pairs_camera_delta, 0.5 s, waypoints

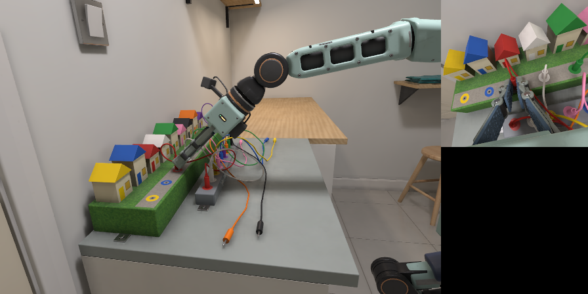R -89 27 617, -68 65 34, 21 -28 94, 11. Base. Camera 303, -5 -95 -31

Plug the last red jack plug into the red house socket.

position x=+0 y=+8 z=+2 rotation rx=-0.3 ry=+0.6 rz=-1.8 grip=-11 | base forward=+0 left=+0 turn_left=+0.0
